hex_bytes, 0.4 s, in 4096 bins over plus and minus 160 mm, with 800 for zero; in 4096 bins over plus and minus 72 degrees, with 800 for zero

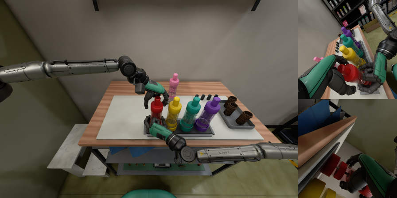R 37 425 322, 0 12 99, -100 1 0, 50, tips 16 15 125, 24 80 125, 6 79 125, -10 43 56, -22 41 51. L 31 329 328, -1 100 0, -95 -1 -30, 70, tips 15 -4 125, 24 -89 125, 6 -89 125, -10 -40 66, -21 -39 60. Base. Head 0 38. Camera 522, 0 67 75, 100 0 0

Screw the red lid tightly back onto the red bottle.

800800800800800800A258008008008008008008008008008008008008008008008027F08017FF7FB3F045F800800800800800800800800800800800800800800800800800800800800
